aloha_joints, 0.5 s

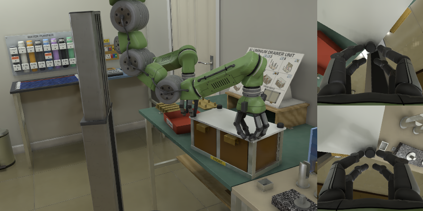R joints 26 4 36 75 116 152 140, 478 -391 180, 0 -1 -100, 65 -76 1, 26, tips 18 -21 147, 18 22 147, -18 13 144, -18 -12 144. L joints -52 -31 78 59 130 135 -115, 306 -93 179, 0 0 -100, -45 -89 0, 31, tips 19 24 146, 18 -23 147, -18 -17 145, -18 18 145. Torso joints 844. Base. Camera 131 -1343 621, 3 95 -30, 100 -5 -6
[-0.911, -0.535, 1.370, 1.024, 2.261, 2.357, -2.006, 0.25, 0.019, 0.024, 0.146, 0.018, -0.023, 0.147, -0.018, -0.017, 0.145, -0.018, 0.018, 0.145, 0.449, 0.069, 0.629, 1.307, 2.025, 2.656, 2.448, 0.21, 0.018, -0.021, 0.147, 0.018, 0.022, 0.147, -0.018, 0.013, 0.144, -0.018, -0.012, 0.144, 0.844, 0.000, 0.000, 0.000]

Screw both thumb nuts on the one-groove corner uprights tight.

[-0.935, -0.362, 1.139, 1.151, 2.163, 2.495, -0.953, 0.26, 0.019, 0.024, 0.146, 0.018, -0.024, 0.147, -0.018, -0.023, 0.146, -0.018, 0.024, 0.146, 0.442, 0.072, 0.761, 1.107, 2.138, 2.514, 1.455, 0.26, 0.018, -0.024, 0.147, 0.018, 0.024, 0.147, -0.018, 0.024, 0.147, -0.018, -0.023, 0.146, 0.844, 0.000, 0.000, 0.000]
